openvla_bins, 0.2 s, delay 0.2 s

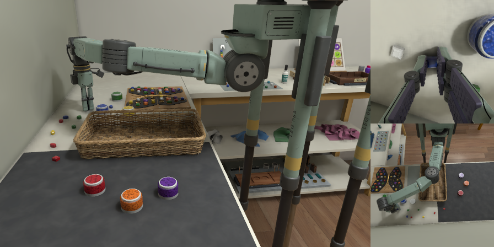R -414 -77 1207, -1 92 40, 56 34 -75, 14. Base. Camera 437, 0 -92 -40

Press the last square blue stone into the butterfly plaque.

138 109 124 127 133 130 0 128 128 128
